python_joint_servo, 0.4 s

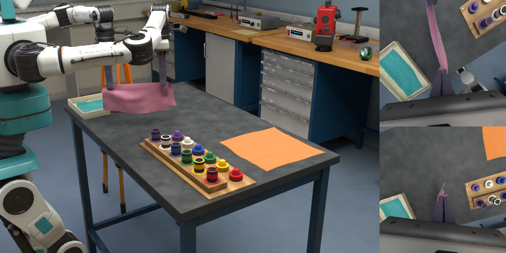R joints 94 28 -79 74 -90 103 -102, 547 -171 144, 0 0 -100, -52 -86 1, 3. L joints 99 2 -84 91 -80 96 59, 376 -68 143, 0 -1 -100, -51 -86 1, 3. Torso joints 357. Base. Camera -338 -1510 628, 55 74 -39, 79 -61 -2
right.servo_j([1.633, 0.486, -1.377, 1.294, -1.579, 1.806, -1.787])
right.gripper.move(0.003)
left.servo_j([1.737, 0.037, -1.467, 1.589, -1.401, 1.667, 1.032])
left.gripper.move(0.003)
torso.move(0.357)
base.move(0.000, 0.000, 0.000)

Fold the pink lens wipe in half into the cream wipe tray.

right.servo_j([1.633, 0.485, -1.377, 1.298, -1.581, 1.805, -1.784])
right.gripper.move(0.005)
left.servo_j([1.737, 0.038, -1.467, 1.591, -1.399, 1.668, 1.033])
left.gripper.move(0.005)
base.move(0.000, 0.000, 0.226)
